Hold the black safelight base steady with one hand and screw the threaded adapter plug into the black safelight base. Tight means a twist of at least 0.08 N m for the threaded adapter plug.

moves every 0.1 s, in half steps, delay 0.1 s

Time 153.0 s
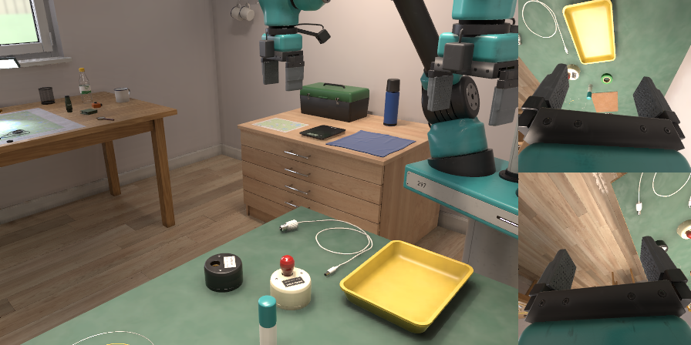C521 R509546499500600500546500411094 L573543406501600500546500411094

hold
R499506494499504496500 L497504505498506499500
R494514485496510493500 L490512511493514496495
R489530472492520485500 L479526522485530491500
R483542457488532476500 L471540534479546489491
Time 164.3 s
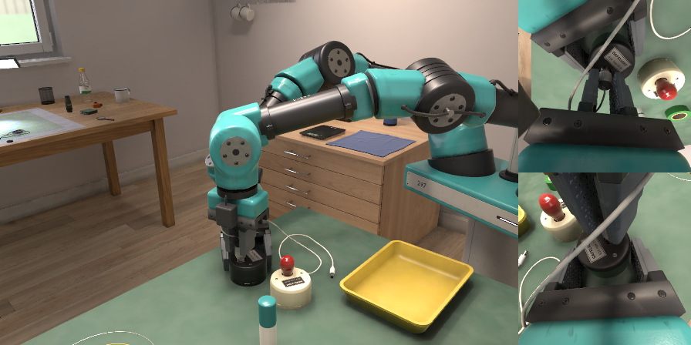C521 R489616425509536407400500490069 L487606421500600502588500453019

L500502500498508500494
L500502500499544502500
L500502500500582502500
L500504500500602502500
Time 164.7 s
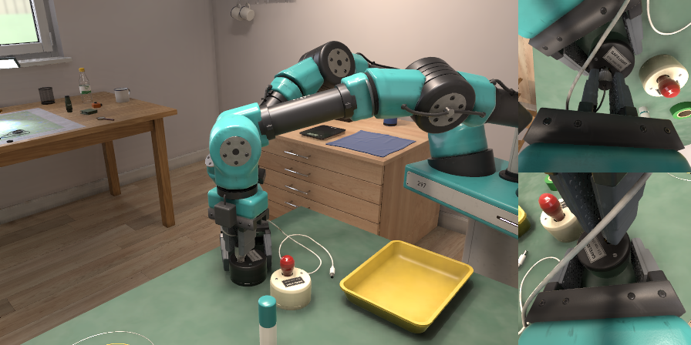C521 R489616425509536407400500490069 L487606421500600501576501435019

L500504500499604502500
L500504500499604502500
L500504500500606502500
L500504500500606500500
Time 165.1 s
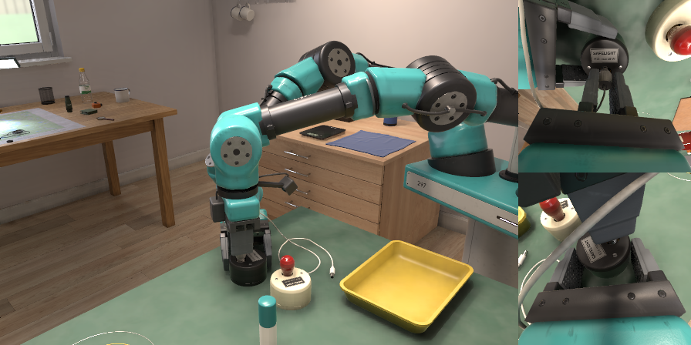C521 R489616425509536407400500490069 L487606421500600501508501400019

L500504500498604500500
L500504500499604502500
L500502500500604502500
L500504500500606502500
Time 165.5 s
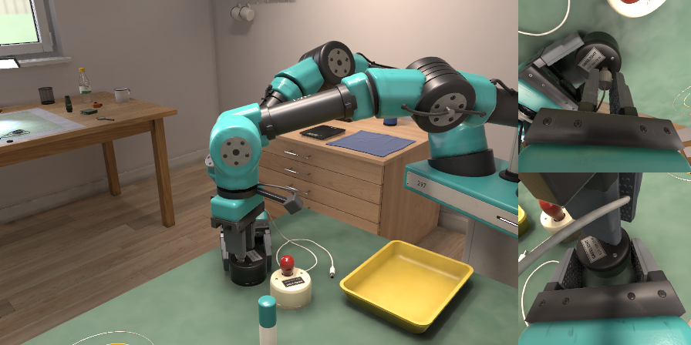C521 R489616425509536407400500490069 L487606421500600501435501424019

L500504500499606502500
L500502500499604502500
L500502498499604502500
L500504498499604502500
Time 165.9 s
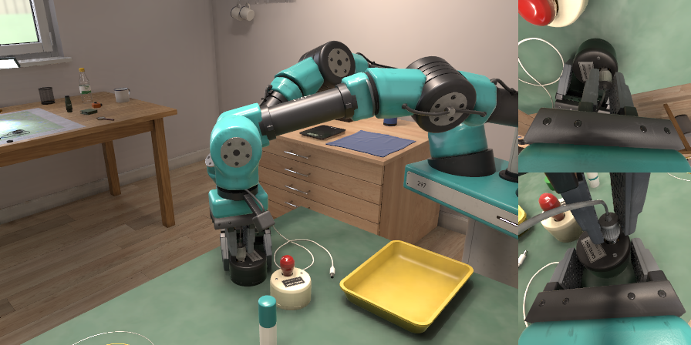C521 R489616425509536407400500490069 L487606421500600501400500492019

L500504500499604502500
L500504500499604502500
L498504500500604502500
L500502500500604502500
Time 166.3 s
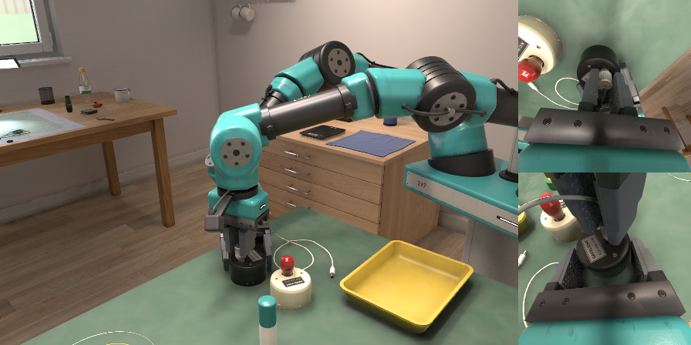C521 R489616425509536407400500490069 L487606421500600501424499565019

L500502500499598502510
L500502500500560502507
L500502500500522500500
L500500498
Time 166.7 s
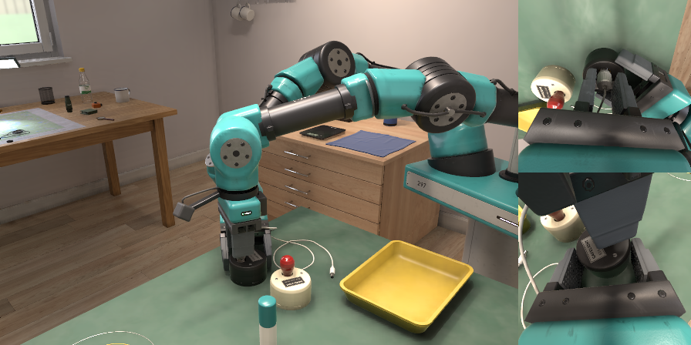C521 R489616425509536407400500490069 L487607421500600501471499596026

L498500500500492500500
L500500500500456500500
L500500500500416500500
L500498500502398500500
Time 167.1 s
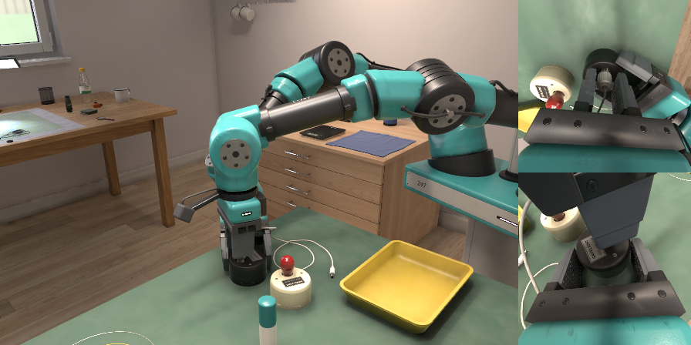C521 R489616425509536407400500490069 L487607421500600501450499587026

L500500500501396498500
L500500500501396498500
L500500500500396498500
L500498500500394498500
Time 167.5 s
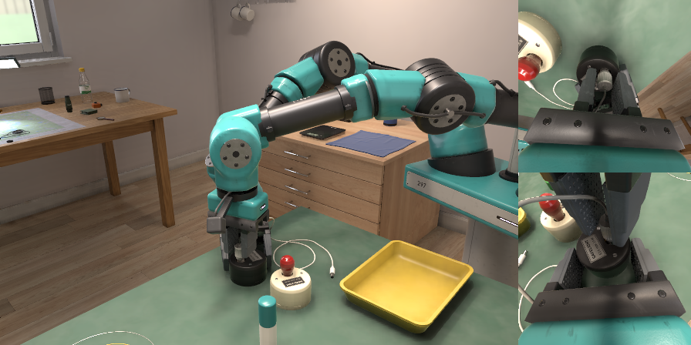C521 R489616425509536407400500490069 L487607421500600502404500527026

L500500500500396498500
L500500500502398500500
L500500500502394500500
L500500500501394498500
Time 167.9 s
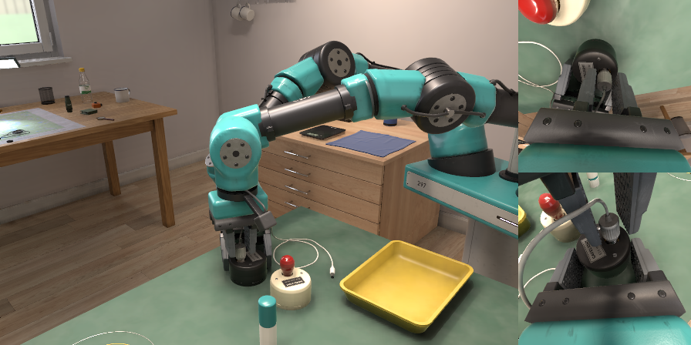C521 R489616425509536407400500490069 L487606421499600501413500451026

L500502500500394498500
L500500500500398498500
L500498500501396498500
L500500500501396498500
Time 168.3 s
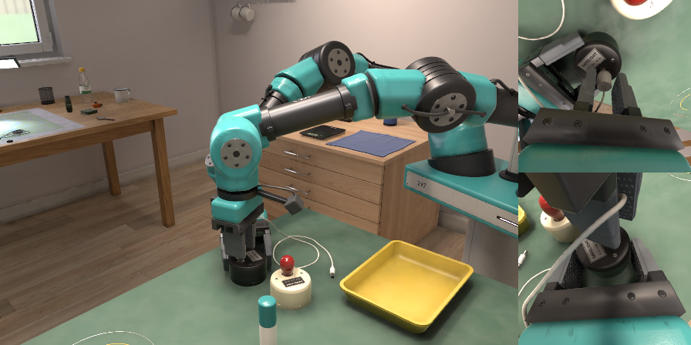C521 R489616425509536407400500490069 L487607421500600501483501401026

L500500500500396500500
L500500500500396500500
L500500500501396498500
L500502500501398498500
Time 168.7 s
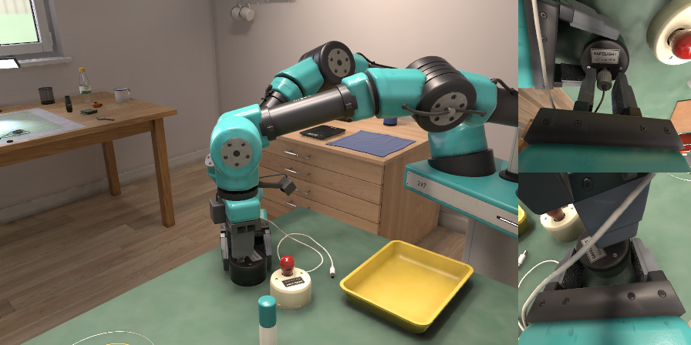C521 R489616425509536407400500490069 L487607421500600501549501413026

L500500500501402498500
L500498500500438500500
L500500500500476500500
hold
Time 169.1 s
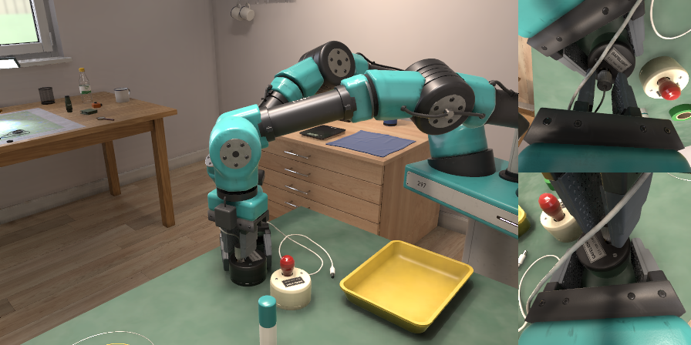C521 R489616425509536407400500490069 L487606421500600501588501453026

L500502500500500500488
L500500500
hold
hold
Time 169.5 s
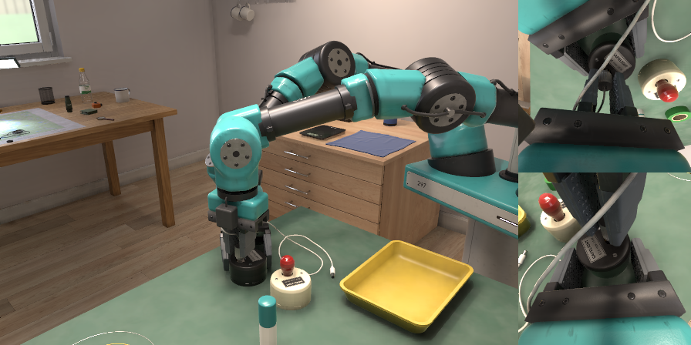C521 R489616425509536407400500490069 L487607421500600501588501453019

L500500500500508500500
L500500500500544500494
L500500500500584502500
L500500500500600502500
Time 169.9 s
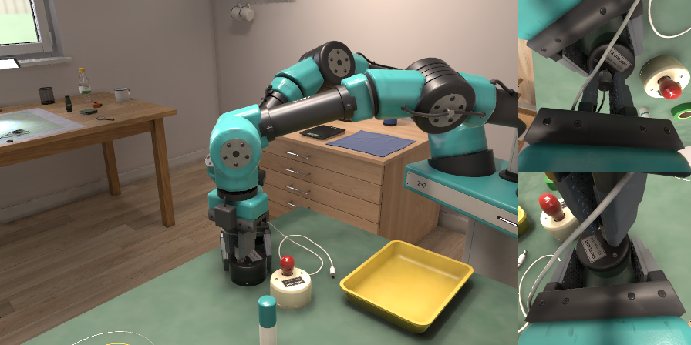C521 R489616425509536407400500490069 L487607421500600501575501434019

L500500500499602502500
L500500500499604502500
L500500500500604502500
L500500500500604502500
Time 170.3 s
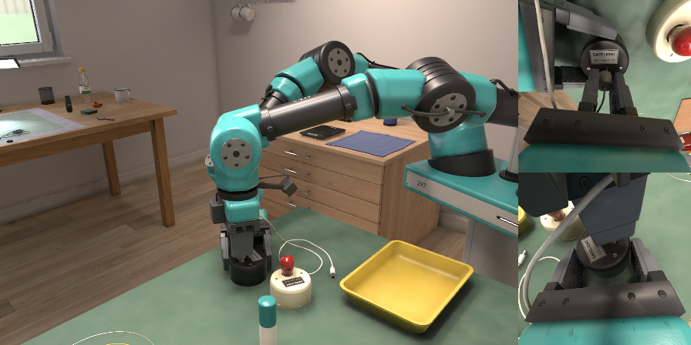C521 R489616425509536407400500490069 L487607421500600501498501400019

L500500500499604502500
L500500500499604502500
L500500500500604502500
L500500498500604502500
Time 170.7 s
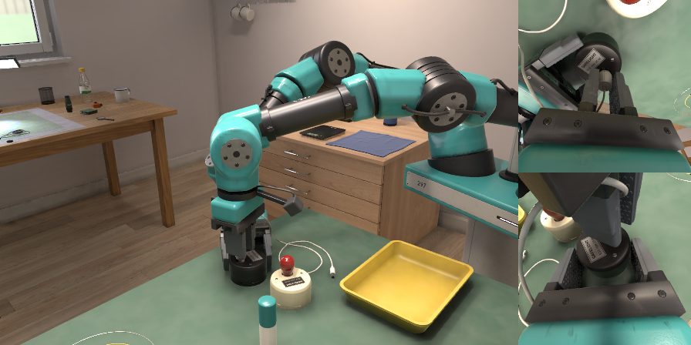C521 R489616425509536407400500490069 L487607421500600501435501424019

L500500498499606502500
L500500500499606502500
L498500500499604502500
L498500500499604502500
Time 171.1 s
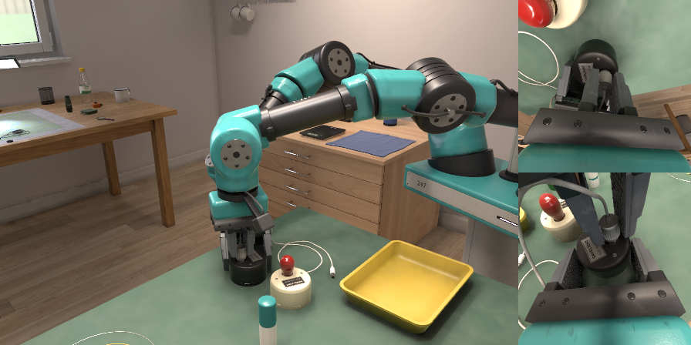C521 R489616425509536407400500490069 L487607421500600501400500493019

L500500500499602502500
L500500500500604502500
L500500500500604502500
L500500498500604502500
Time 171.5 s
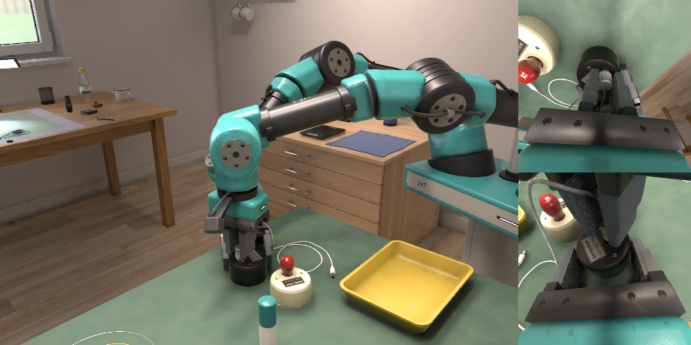C521 R489616425509536407400500490069 L487607421500600501430500572019

L500500500500598502500
L498500500500562502500
hold
hold
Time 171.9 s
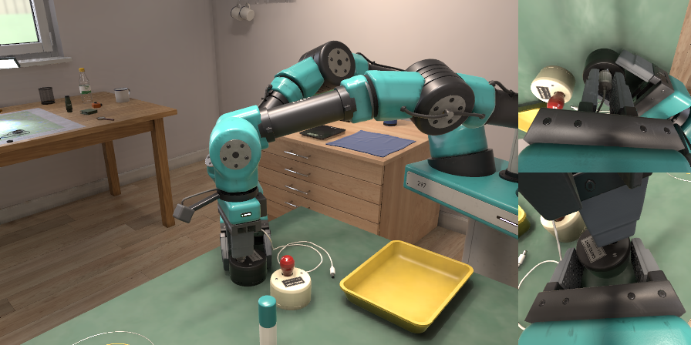C521 R489616425509536407400500491069 L487607421501600501471499596019

L500500500
hold
hold
L500500500500500502510
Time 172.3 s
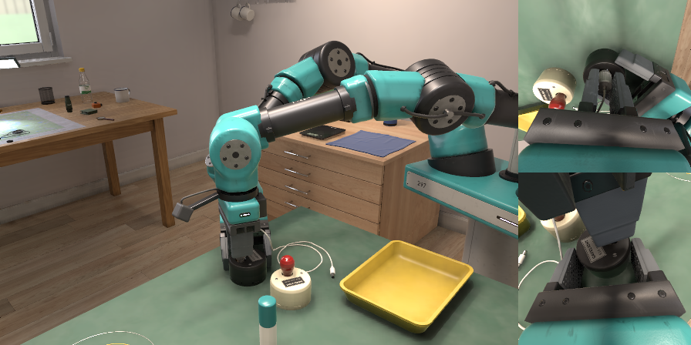C521 R489616425509536407400500490069 L487607421500600501471499596019

L500500500500500502507
L500500500500500500500
hold
L500500500500492500500
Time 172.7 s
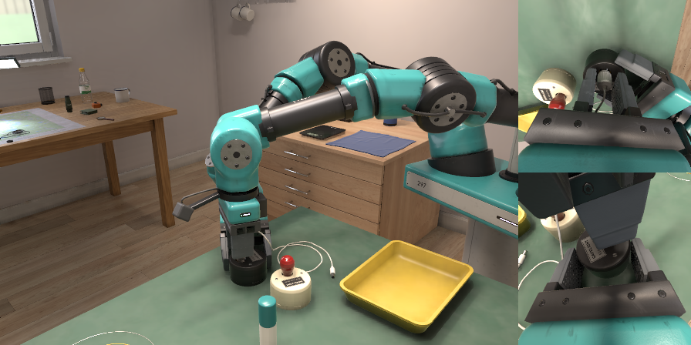C521 R489616425509536407400500490069 L487607421500600501471499596026

L500500500500456500500
L500500500501418498500
L500500500501400498500
L500500498500396498500
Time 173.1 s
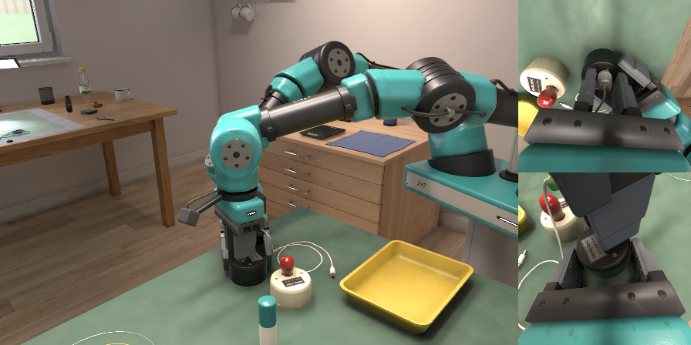C521 R489616425509536407400500490069 L487607421500600501435499576026

L500500500500396500500
L500500500502396500500
L500498500501396498500
L500502500501396498500
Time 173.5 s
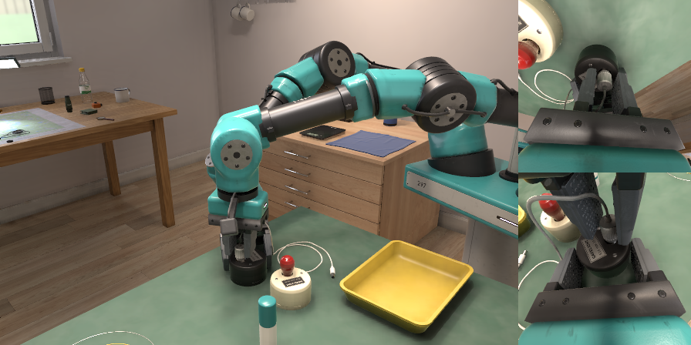C521 R489616425509536407400500490069 L487607421500600502400500498026

L500502500500396498500
L500500500500394498500
L500500500501394498500
L500498500501394498500
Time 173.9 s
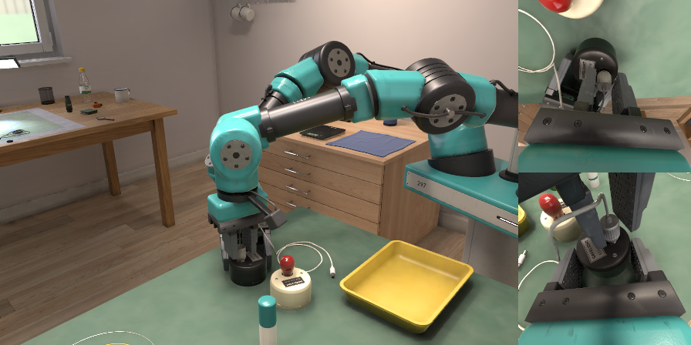C521 R489616425509536407400500490069 L487607421500600501431501427026

L500500500500398498500
L500500500500398498500
L500500500502394500500
L500500500502396500500
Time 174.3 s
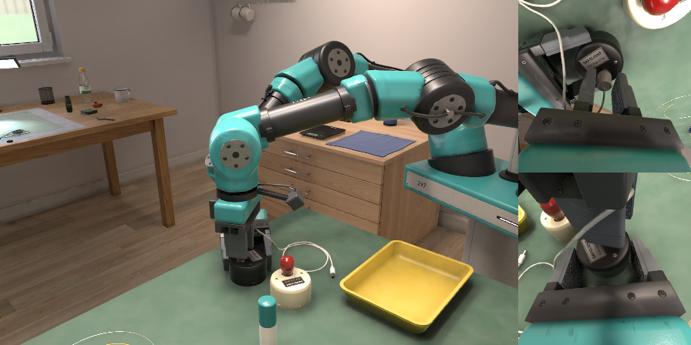C521 R489616425509536407400500490069 L487607421500600501492501400026

L500500500500394498500
L500500500500396498500
L500500500501396498500
L500500500502404500500
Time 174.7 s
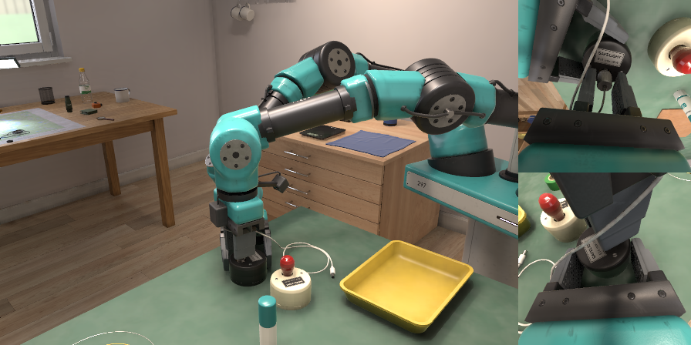C521 R489616425509536407400500490069 L487607421500600501572501431026

L500502500500438500500
L500498500500478500500
hold
L500500500500500500488
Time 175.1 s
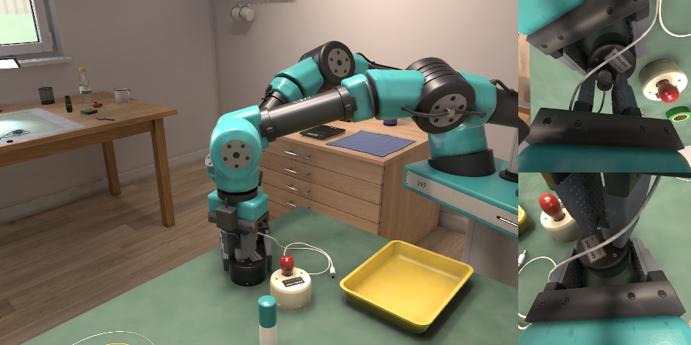C521 R489616425509536407400500490069 L487607421500600501588501453026

hold
hold
hold
L500500500500508500500
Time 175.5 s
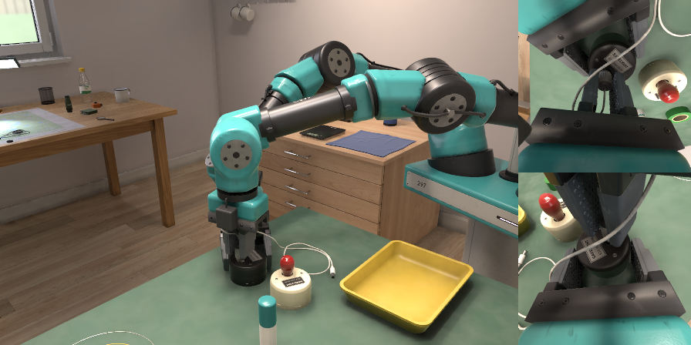C521 R489616425509536407400500490069 L487607421500600501588501453019

L500500500500544500494
L500500500500582500500
L500500500499602502500
L500500500499604502500
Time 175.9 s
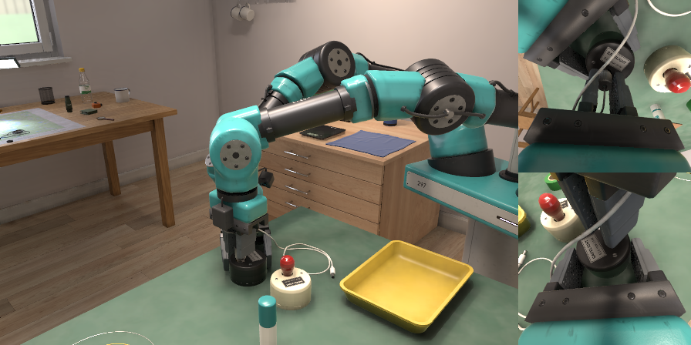C521 R489616425509536407400500490069 L487607421500600501561501421019

L500500500500604502500
L500500500500602502500
L500500500499604502500
L500500500499606502500
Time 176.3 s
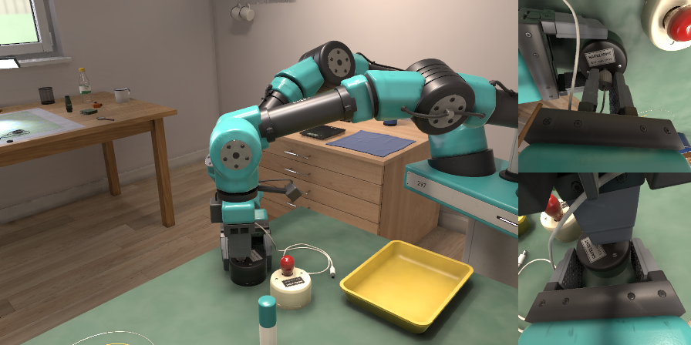C521 R489616425509536407400500490069 L487607421500600501489501401019

L500500500499606502500
L500500500499602502500
L500500498498604500500
L500500498500606500500
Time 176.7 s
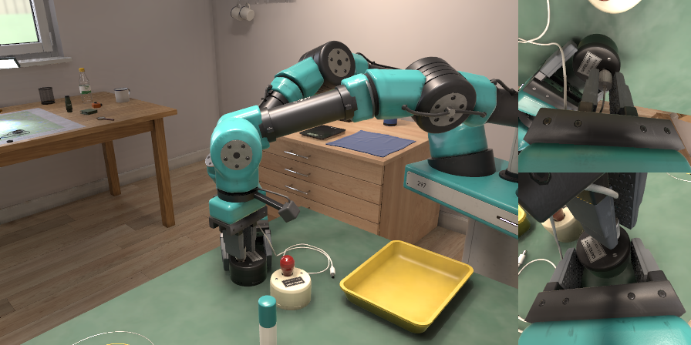C521 R489616425509536407400500490069 L487607421500600501416501446019

L500500498500604502500
L500500500499604502500
L500500500499604502500
L500500500499606502500
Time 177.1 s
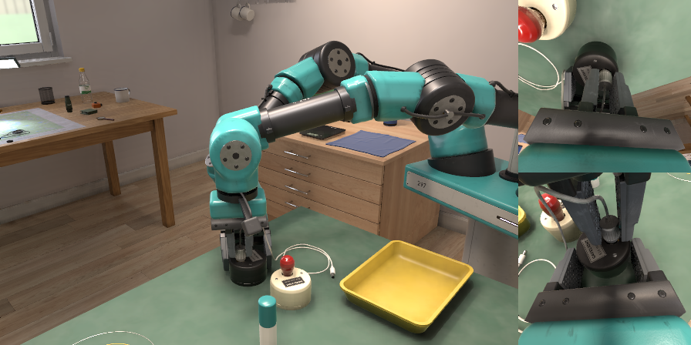C521 R489616425509536407400500490069 L487607421501600501402500521019

L498500499500604502500
L498500499500604502500
L500500500499604504500
L500500500499596504500
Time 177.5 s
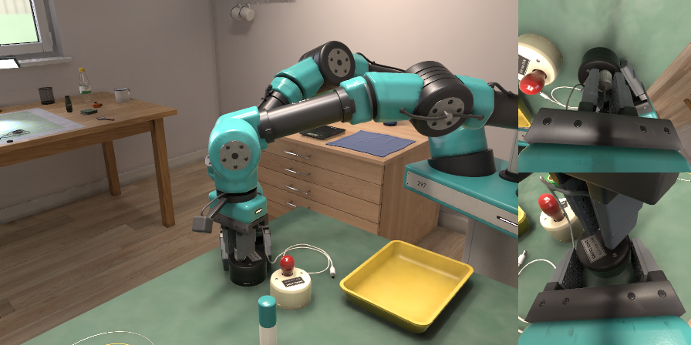C521 R489616425509536407400500491069 L487607421501600501438499579019

L500500500500560502500
hold
hold
L500500500500500500500
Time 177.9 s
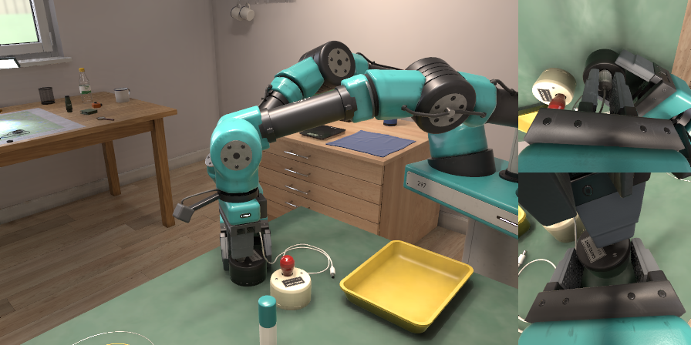C521 R489616425509536407400500490069 L487607421500600501470499596019

L500500500500500500510
L500500500500500500507
hold
hold
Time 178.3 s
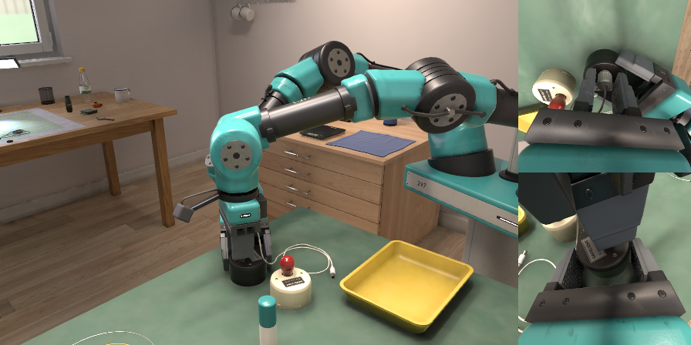C521 R489616425509536407400500490069 L487607421500600501471499596026

L498500500502492500500
L498500500502456500500
L500502500500418498500
L502500500500400498500
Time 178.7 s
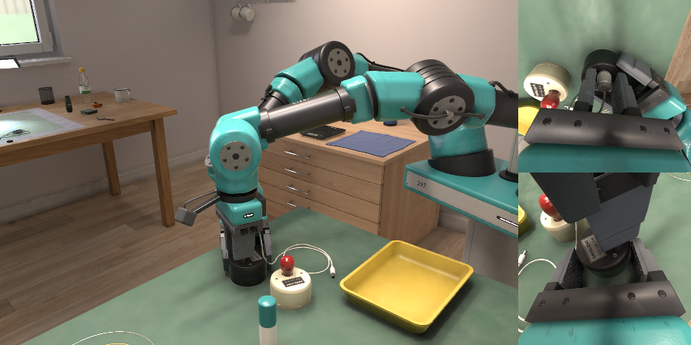C521 R489616425509536407400500490069 L487608421500600501442499581026

L500500500500398500500
L500498498500396500500
L500500500501396498500
L500502500501396498500
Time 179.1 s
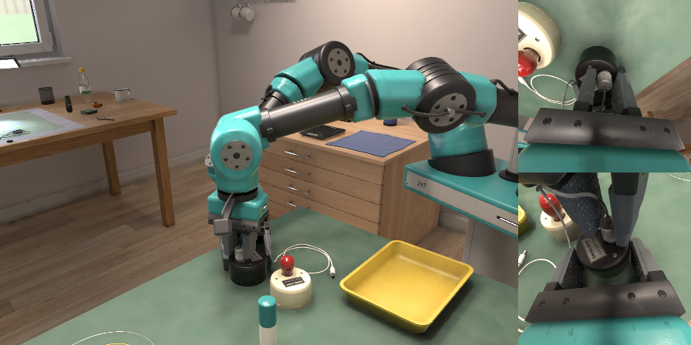C521 R489616425509536407400500490069 L487608421500600501400500507026

L500500500501396498500
L500500500500396498500
L500500500500396498500
L500500500502396500500
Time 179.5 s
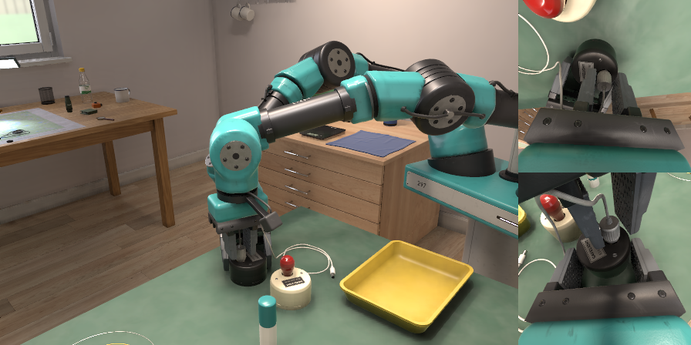C521 R489616425509536407400500490069 L487608421500600501424501435026

L500500500502396500500
L500500500501396498500
L500500500500396498500
L500500500500394498500
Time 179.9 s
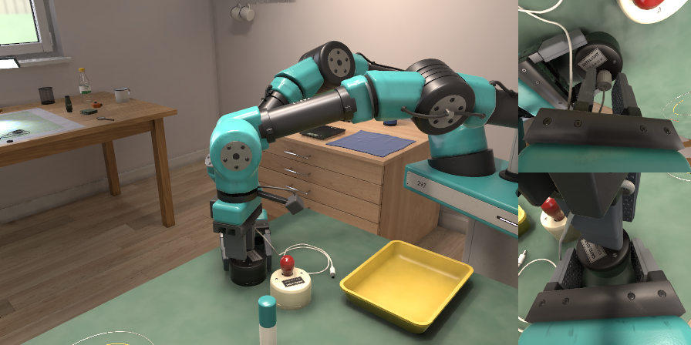C521 R489616425509536407400500490069 L487608421500600501483501401026

L500500500501396498500
L500500500501396498500
L500500500500396500500
L500500500500396500500
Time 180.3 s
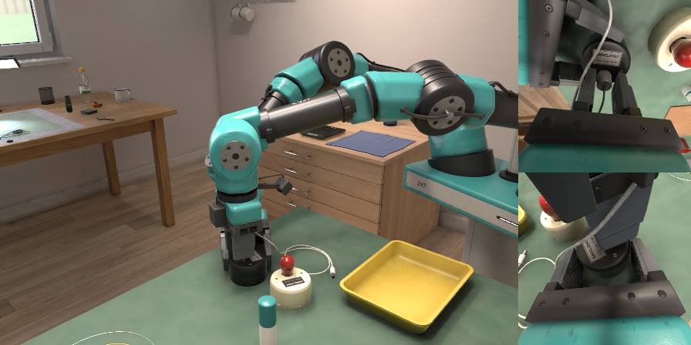C521 R489616425509536407400500490069 L487608421500600501557501418026

L500500500501402498500
L500500500501440498500
L500500500500480500500
hold
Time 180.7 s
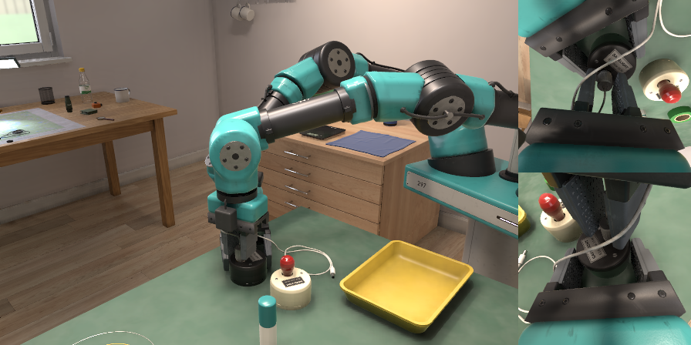C521 R489616425509536407400500490069 L487608421500600501588501453026

L500500500500500500488
hold
hold
hold
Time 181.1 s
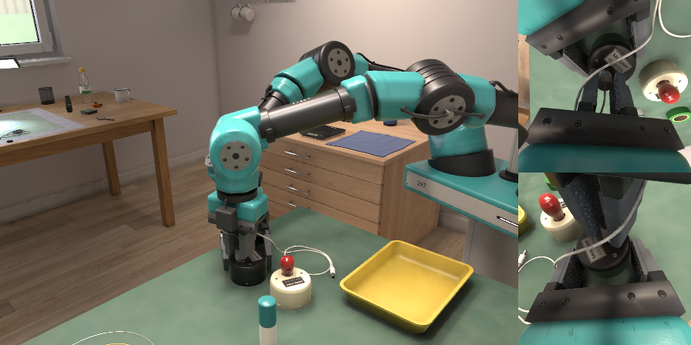C521 R489616425509536407400500490069 L487607421500600501588500453019

L500500500500508500500
L500500500500544502494
L500500500500582502500
L500500500499600502500
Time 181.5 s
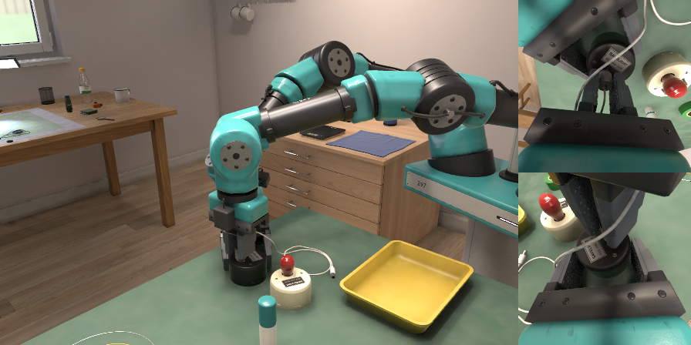C521 R489616425509536407400500490069 L487607421500600501562501421019

L500502500499604502500
L500502500500604502500
L500500500500604500500
L500500500499604502500
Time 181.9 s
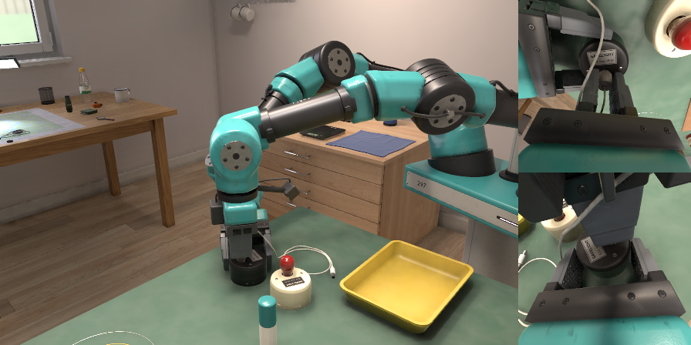C521 R489616425509536407400500490069 L487608421500600501498501400019

L500500500499606502500
L500500500500606502500
L500502500500604502500
L500500500499602502500
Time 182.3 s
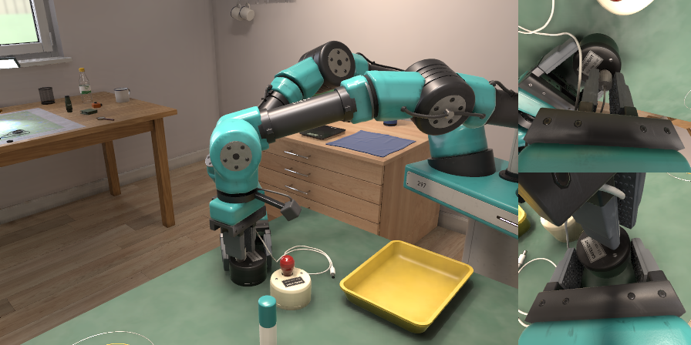C521 R489616425509536407400500490069 L487608421500600502427501431019

L500500498499602502500
L500500498499604502500
L500500498499604502500
L500500498499606502500
